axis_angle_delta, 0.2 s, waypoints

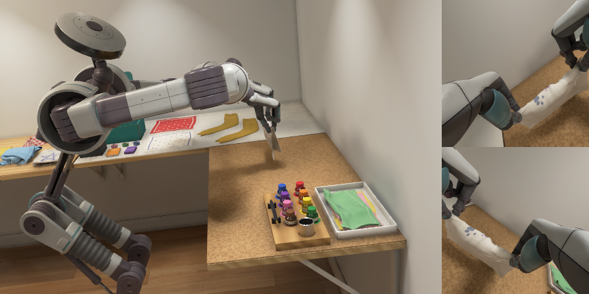R 748 108 180, 9 1 -100, 99 10 9, 0, tips 22 49 154, 24 68 156, 9 56 78. L 749 312 179, 9 -1 -100, -99 9 -9, 0, tips 22 -43 153, 25 -63 155, 9 -56 78. Base. Camera 589 -1621 759, -3 94 -34, 99 -2 -13

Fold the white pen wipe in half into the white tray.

right position: 3.0 -3.0 0.0; rotation: 0.26 -0.92 -0.29 0.7; thumb: 0.1 1.1 -0.3; index: 0.3 -1.4 -0.5; middle: 0.0 0.0 0.0
left position: 3.0 -3.0 0.0; rotation: 0.34 -0.93 0.12 0.4; thumb: 0.1 -0.8 -0.2; index: 0.2 1.0 -0.4; middle: 0.0 0.0 0.1
base: -0.1 0.0 0.0
